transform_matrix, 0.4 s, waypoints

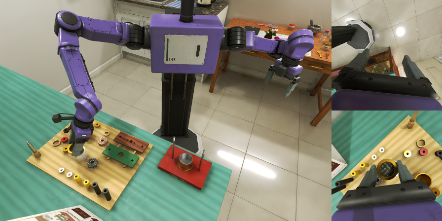R 526 -461 907, 26 -43 -86, -86 -51 -1, 57. L 290 409 1051, 0 0 -100, 87 50 0, 94. Base. Camera 978 -99 1553, -72 1 -69, 0 100 2
right matrix: 0.439 -0.860 0.261 0.526 -0.744 -0.511 -0.431 -0.461 0.504 -0.005 -0.864 0.907; gripper: 0.057
left matrix: -0.500 0.866 0.001 0.290 0.866 0.500 -0.001 0.409 -0.002 0.000 -1.000 1.051; gripper: 0.094
base: 0.000 0.000 0.000

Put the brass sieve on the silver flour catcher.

right matrix: 0.546 -0.776 0.315 0.533 -0.673 -0.630 -0.388 -0.338 0.500 0.000 -0.866 0.945; gripper: 0.047
left matrix: -0.500 0.866 0.002 0.290 0.866 0.500 -0.002 0.409 -0.003 0.000 -1.000 1.051
